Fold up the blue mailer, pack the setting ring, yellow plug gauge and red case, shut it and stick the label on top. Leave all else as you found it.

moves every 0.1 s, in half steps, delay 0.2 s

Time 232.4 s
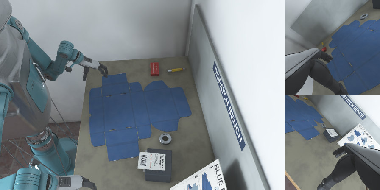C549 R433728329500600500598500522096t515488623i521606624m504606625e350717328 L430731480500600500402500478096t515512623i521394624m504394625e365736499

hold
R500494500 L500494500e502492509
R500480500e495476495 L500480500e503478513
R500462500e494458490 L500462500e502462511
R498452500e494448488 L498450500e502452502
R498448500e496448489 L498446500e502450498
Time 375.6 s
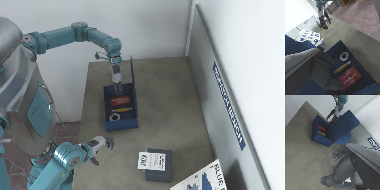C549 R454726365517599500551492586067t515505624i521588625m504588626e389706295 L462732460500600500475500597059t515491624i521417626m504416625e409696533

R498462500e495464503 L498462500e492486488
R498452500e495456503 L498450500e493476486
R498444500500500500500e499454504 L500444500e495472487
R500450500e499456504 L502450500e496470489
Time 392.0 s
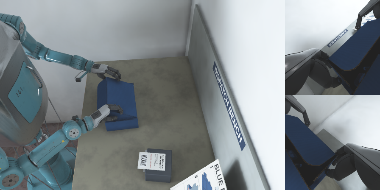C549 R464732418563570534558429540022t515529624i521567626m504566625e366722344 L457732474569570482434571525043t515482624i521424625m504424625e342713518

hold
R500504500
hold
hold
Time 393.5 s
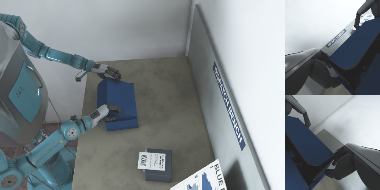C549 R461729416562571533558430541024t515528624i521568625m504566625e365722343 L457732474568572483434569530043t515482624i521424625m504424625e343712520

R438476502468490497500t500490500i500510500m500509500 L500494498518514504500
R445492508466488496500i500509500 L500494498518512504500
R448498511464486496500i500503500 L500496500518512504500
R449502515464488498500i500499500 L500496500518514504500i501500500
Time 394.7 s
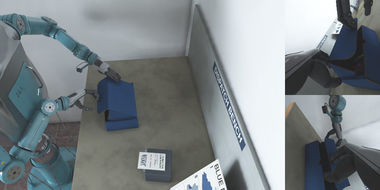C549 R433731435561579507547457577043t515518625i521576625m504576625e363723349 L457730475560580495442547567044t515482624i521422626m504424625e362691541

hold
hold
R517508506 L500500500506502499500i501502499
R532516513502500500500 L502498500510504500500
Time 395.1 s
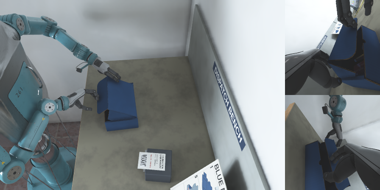C549 R433731435561579507547457577043t515518625i521576625m504576625e363723349 L457729474559580495442547567044t515483624i521423626m504424625e362691541

R536522514 L502498500510506500500
R533524509 L502498502508506500500
R529522507m500502501 L502498502506508501500i500502500
R526520504 L500500502506508501500
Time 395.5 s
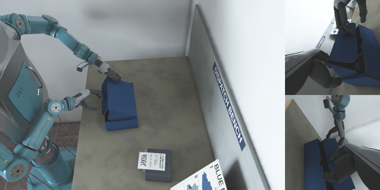C549 R439734437561579508547456577042t515518625i521576625m504575624e366723351 L457729475560580498444543571044t515483624i521424625m504424625e364690542

R516520502 L496508501507510497500
R504522501m499503501 L490516500509512496500
R496522499m499503501 L487520501509512496500
R490516498 L487520501509510496500i501503500
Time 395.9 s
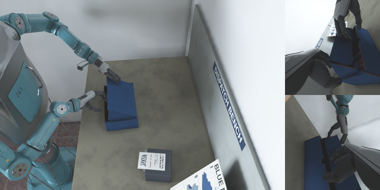C549 R443738437561579508547456577043t515518625i521576625m505575625e368723352 L457730475560580498450540577044t515483624i521423625m504424625e365686544

R479506493m499503501 L490520500507508497500
R466492488 L490520498506506501500
R455474471 L490520498505506505500i501505500
R450464458 L490522498504508509500
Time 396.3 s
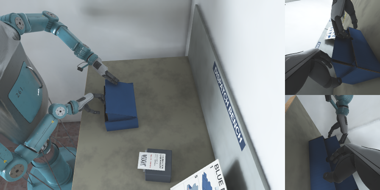C549 R439741437561579508547456577043t515518625i521576625m504576626e365723351 L455733475563578498456537582044t515483624i521422625m504424625e365686544

R464474467m501499500 L492524498505508515500
Rm501499499 L494524501503508521500i501504500
L497522503501506521500
Rm500499499 L497522503498502516500
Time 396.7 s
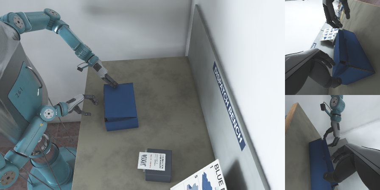C549 R431735430561579508547456577044t515518625i521576625m504577626e359723345 L453737474556583498458531585043t515483624i521425625m504424625e368683545

L498516502
L498510500501500504500
Li500502500
hold
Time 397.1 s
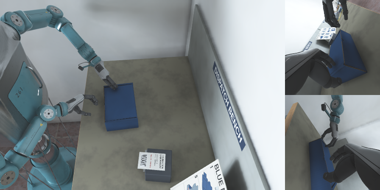C549 R431735430561579508547456577043t515518625i521576625m504576625e358723345 L453741475548588496456528585043t515483624i521425626m504424625e373679546

hold
R500500500t500499500i500502500m500499500
Rt500493501i499509502m500491497
Rt500482501i497519501m501475480
Rt500475499i495521499m502469460 Li501501499
Rt500477498i495519497m501480461
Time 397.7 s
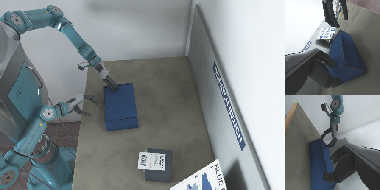C549 R431735430561579508547456577048t515514625i521582627m504570623e358723345 L452741475548588497456527586043t515483624i521425626m504424625e373679546

Ri497512497m501492475
Rm501499488 Li501501500
Rm500500493
hold
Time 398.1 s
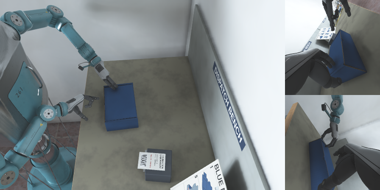C549 R431735430561579508547456577070t515489623i515605624m506543580e358723345 L453741475548588497456527586043t515483624i521424625m504424625e373679545

Rm500500498
hold
R503500497t501508502i500496501
R522500464510508500500t501514502i500491501 L498498498i500501501
R545500426522518501500t501516499i500488500 L498494498
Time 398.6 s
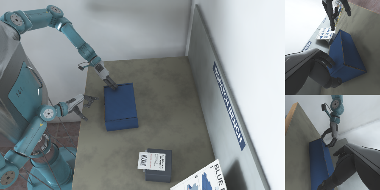C549 R431735430561579508547456577070t515488623i515603625m506544574e358723345 L453741475548588497456527586043t515483624i521424625m504424625e373679545

R556500406528522502500t500513493 L500488498
R559500403530522503500t500512486e483484447 L502484498
R560500405529522500500t500510485i500495490e483484455 L500484500i500499499
R560500405529522500500t501511489i501489482 L500482500
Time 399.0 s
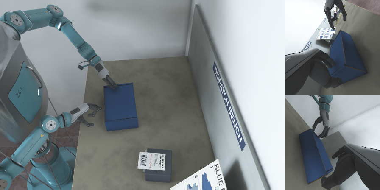C549 R440735415561578513556446563044t516507620i515589626m506544574e355721337 L452740475547588497456527586043t515483624i521425626m504424625e373678546

R559502403528522502500t501513494i501490484 L500478500i500499500
R559500403528524502500i501491491 L500478500
R558500405528524502500t501504499i501490498 L500478500
R558500406529524500500t500499500i500495500 L500476500
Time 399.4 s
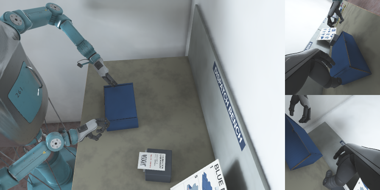C549 R453735395563575520565435540024t517522607i516577608m506544574e352718329 L452736475547588497456527586044t515483624i521424625m504424625e373676547

R558502405529522500500i500495500 L502474500
R558502405528522502500t500499500i500497500 L500474500
R564506408528522502500t500503500 L500476500
R568514419526522502500t500502499i501497499m500500499 L500476500
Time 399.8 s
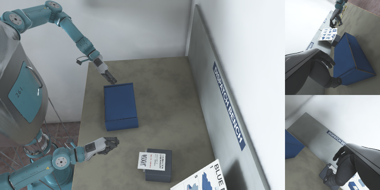C549 R465735374566571525570430514019t517523606i517570608m506544574e352717327 L452731475547588497456527586044t515483624i521424626m504424625e373673548

R574534455518516500500t500501500i500499500m501500500 L500476500
R576552492508508500500t500501500i500498500m500500499 L502476500
R551542509502504500500t500505499i500495498m500500498 L500486500
R519518506t500501500i500501500m499500500 L500494500
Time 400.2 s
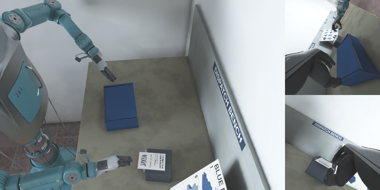C549 R480740361569567528571430493015t517525606i517567607m507544574e359718330 L452725475547588497456527586044t515483624i521424626m504424625e373671549

Rm500500501
hold
hold
hold
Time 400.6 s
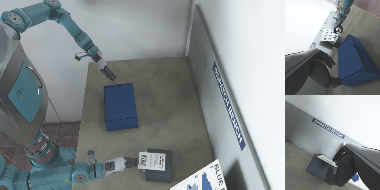C549 R485744362569567527571430492014t517527606i517567607m506543574e365719335 L452724475547588497456527586044t515483624i521424626m504424625e373670549

hold
R498498500
hold
R500500500
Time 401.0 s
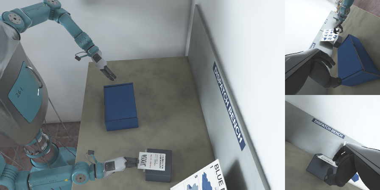C549 R485744362569567527571430492014t517526606i517568607m506544574e365719335 L452724475547588497456527586044t515483624i521424626m504424625e373670549

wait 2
R523506509
R545510518500498500500
R551508520
R544502516
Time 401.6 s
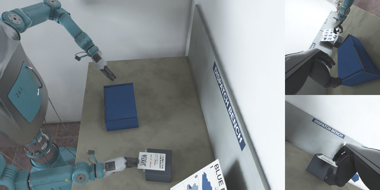C549 R486744362569567527571430492014t517526606i517568607m506544574e367719336 L452724475547588497456527586044t515483624i521424626m504424625e373670549

R524500512
hold
hold
hold
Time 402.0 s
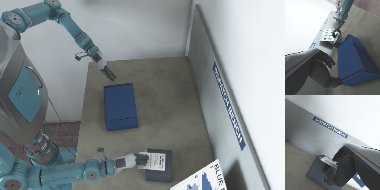C549 R495745366569567528571430493014t517526606i517568607m506544574e376718340 L452724475547588497456527586044t515483624i521424626m504424625e373670549

hold
hold
R500500498
hold
R500500498
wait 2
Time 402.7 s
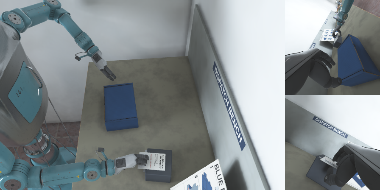C549 R495745366569567528571430493014t517526606i517568607m506544574e376718340 L452724475547588497456527586044t515483624i521424626m504424625e373670549

Rt500502500i500497500
Rt501505500i501495500
hold
Ri500495500
Ri500495500
Rt500501500i500495500
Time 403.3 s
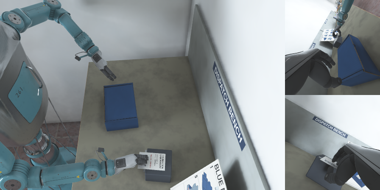C549 R495745366569567528571430493008t518530606i518563608m506544574e376718340 L452724475547588497456527586044t515483624i521424626m504424625e373670549

Rt500502500i501495500
Rt500503500i501495500
Rt500504500i500498500
Rt500501499i500499499
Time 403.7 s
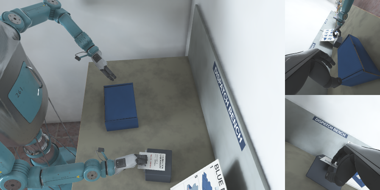C549 R495745366569567528571430493003t518532606i519558608m506544574e376718340 L452724475547588497456527586044t515483624i521424626m504424625e373670549

Rt501504497i501496497m500500498
Rt501506496i502493495m500500497
Rt501507497i501492496m500500497
Ri501492497m500500497
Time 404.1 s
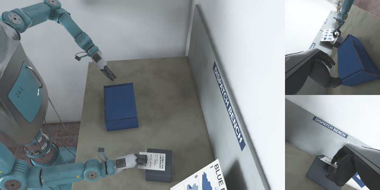C549 R495745366569567528571430493001t518534605i519557607m506544573e376718340 L452724475547588497456527586044t515483624i521424626m504424625e373670549

Rm500500497
R498506500500500502500m500500497
Rt501506497m500500497
R498504500m500500497
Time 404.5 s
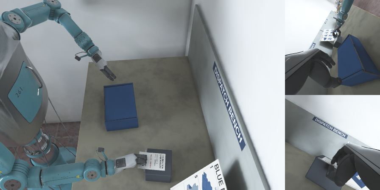C549 R495745366569567528571430493000t518535605i519555607m507544569e376718340 L452724475547588497456527586044t515483624i521424626m504424625e373670549

R496492499m500500497
R490478498m500500497
R485460495t501506497i501492497
R479444493t500506497m500501498
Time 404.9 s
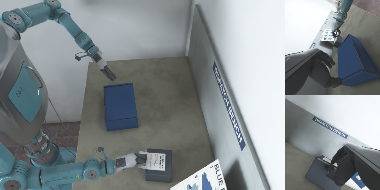C549 R495743366568568528571430493000t518537605i520554606m507544565e376718339 L452724475547588497456527586044t515483624i521424626m504424625e373670549

R481434492t500502500i500498500
R481432492t499500500i499500501
R479420491
R479418491t500502500i500498500e497478450
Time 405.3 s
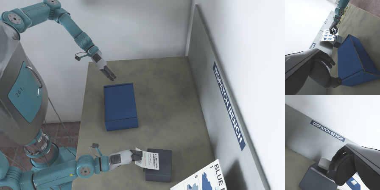C549 R491732364568568527572431493000t518539605i520551606m507545563e372717332 L452724475547588497456527586044t515483624i521424626m504424625e373670549

R487446495m500500501
Rt501503499
Ri501497499
hold
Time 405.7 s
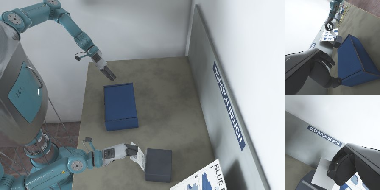C549 R487718363568568528572431493000t518539605i519551607m507545563e371713323 L452724475547588497456527586044t515483624i521424626m504424625e373670549

R500500500t500503499
Rt500504499e505488485
Ri500497498e511478470
Re515472462
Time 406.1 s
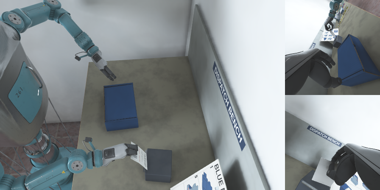C549 R488718363568568528572431493000t518539606i520550608m507545564e371713323 L452724475547588497456527586044t515483624i521424626m504424625e373670549

Re515470462
Re516466465
Re518464465
Re520462466
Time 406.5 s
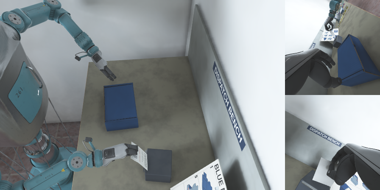C549 R488718363568568528572430493000t518539606i519551608m507545564e374708316 L452724475547588497456527586044t515483624i521424626m504424625e373670549

Re522462468
Re523458470
Re525456471
R499500504e526458477 L502500500
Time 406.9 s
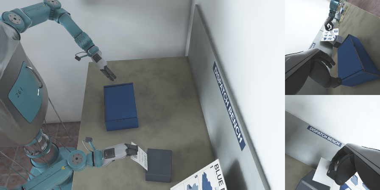C549 R488718363568568528572430493000t518539606i519551608m507545564e378700310 L452724475547588497456527586044t515483624i521424626m504424625e373670549

R489498541500496500500e525482497 L510502500504502509500
R480496582500492498500e523510524 L519502498508504518500
R474498607500492498500e524528540 L521504497512506521500
R475496611500492498500e524532548 L521504497511508523500
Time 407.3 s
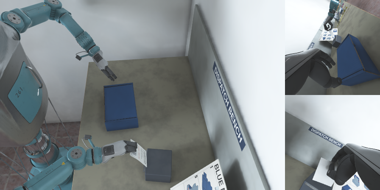C549 R486718368568567529571430494000t518539606i519551608m507545564e383693306 L454724475544590498456523587044t515483624i521424626m504424625e374669549

R473496611500490498500e523534552 L521504497511508523500
R473496609500490498500e522532556 L523502497511506523500
R473496609501490496500e523530563 L523504497511506523500
R473496609501492496500e522528566 L523502497511506523500
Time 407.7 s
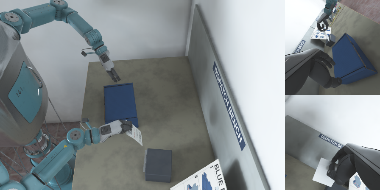C549 R481717392567566533570429499000t518539606i519551608m507545564e388699315 L458725474528596504458508590044t515483624i521424626m504424625e384669545

R473496609500492498500e521528570 L521502497511506523500
R473496609500492498500e518524574 L521504497512506521500
R474496607500490498500e516520575 L524506495514506522500
R473496609499490496500e515516577 L524504495513506523500
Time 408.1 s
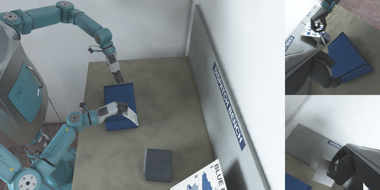C549 R475716415567565538569427503000t518539606i519551608m507545564e393706329 L462726474512599512462494592044t515483624i521424626m504424625e394669539

R473498609501490496500e515512579 L523504497511506523500
R475496603500492498500e518502576 L521504497510506521500
R483496568e514498548 L513502497507504514500
R492498525500498500500 L504500499
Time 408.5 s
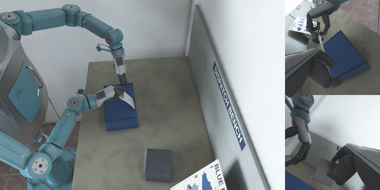C549 R470716439565563542567426507000t518539606i519551608m507545564e396709346 L466727473496598520469480593044t515483624i521424626m504424625e404668530

Rt502504498
Rm500500499 L500500500
R500502500
R502514502 L500502502
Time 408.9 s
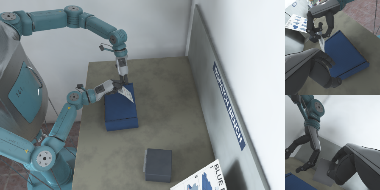C549 R468715445565563543566426508000t518539606i519551608m507545564e398709352 L467727473493597523471476593044t515483624i521424626m504424625e408668526

R502526502500498500500 L500502502502502498500
R496532499
R492530498
R484530496499500504500 L501500496
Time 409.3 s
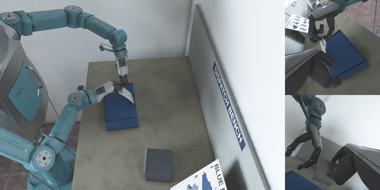C549 R468719445565563543566426509000t518539606i519551608m507545563e397710353 L467728474493597523471476593044t515483624i521424626m504424625e408668526

R474528496497500512500 L502500492
R470530495498500520500 L501500488
R472532496497500524500e497500493 L502502484
R470536495496500526500e499500494 L502502480
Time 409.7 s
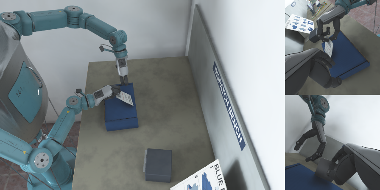C549 R464725444561567543570430510000t518539606i519551608m507545563e394712352 L467728473493597524471476593044t515483624i521424626m504424625e408668525

R470538495497500524500 L503502476
R472542496498500520500 L503504476e511496486
R476540497497500514500 L503504478
R486528499 L503502486
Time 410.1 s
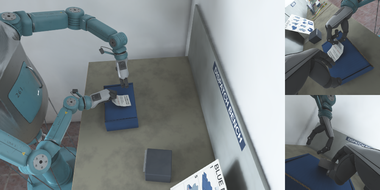C549 R457734443548577541582443511000t518539606i519551608m507545563e393712351 L468728468493597524471475593044t515483624i521424626m504424625e410669523

R494512501500500502500
Ri501496498
hold
hold
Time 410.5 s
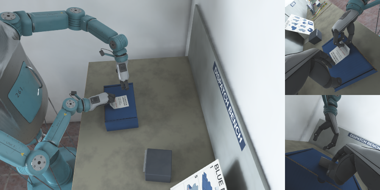C549 R455739443545580541584447511000t519539606i519551608m507545563e391713351 L468729466493597524471475593044t515483624i521424626m504424625e411668521

hold
hold
R502498500
hold
hold
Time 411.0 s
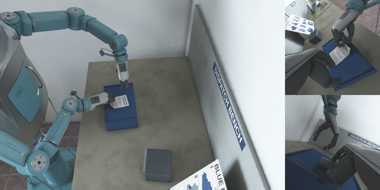C549 R455738443545580541584447511000t519539606i520551608m507545563e391713351 L468729466493597524471476593044t515483624i521424626m504424625e411668521

hold
R508484502501500494500 L498500516
R514466501501502488500 L497498532
R518458502502502482500 L496498536
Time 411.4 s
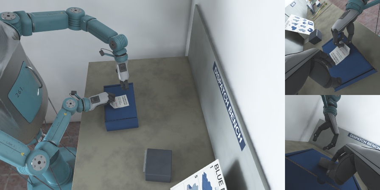C549 R455738443545580541584447511000t519539606i520551608m507545563e391713351 L468729466493597524471476593044t515483624i521424626m504424625e411668521

R518458502503500478500e510496500 L495498530
R522456503503500476500e513494499 L498498518
R528456504503500476500 L500498508
R540460505502506480500
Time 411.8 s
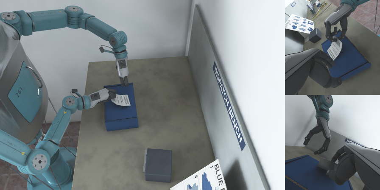C549 R459730444554573541577437510000t519539606i520550608m507545563e392713351 L467728472494597524471476593044t515483624i521424626m504424625e409668525

R549470503501514486500
R540486503502514492500
R524506501500512498500
R502520498501508504500 L501500496
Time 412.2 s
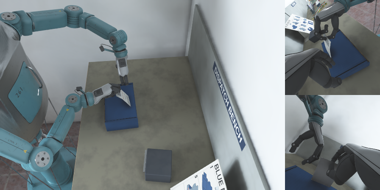C549 R467721444566564539568427506000t519539606i520550608m507545563e395712354 L467728473493597524471476593044t515483624i521424626m504424625e408668526

R484526498499502512500 L500500492
R474530498500500520500 L501500486
R472534498499500524500e493504494 L502500482
R469536499498500526500e495502497 L503502478
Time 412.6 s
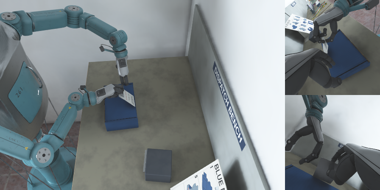C549 R469724444566566536570429502000t519539606i520550608m507545563e394712358 L467728473493597524471476593044t515483624i521424626m504424625e409668525

R471538500499500524500e492504498 L503502478
R473542500500500518500e486508499 L503502478
R476542499499500512500e484510498 L503502478
R486526499 L503502486
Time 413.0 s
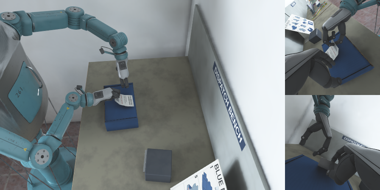C549 R462732444554577535582442502000t519539606i520550608m507545563e392713357 L468728468493597524471475593044t515483624i521424626m504424625e410668523

R494508501
hold
R498500502 L498500500
hold
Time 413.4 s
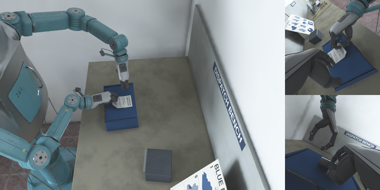C549 R459738444549579535584447502000t519539606i520551608m507545563e390715357 L468729466493597524471475593044t515483624i521424626m504424625e412669521

Ri500495497 L501500496
L512502474
Rt501505498 L523504452
L521512441
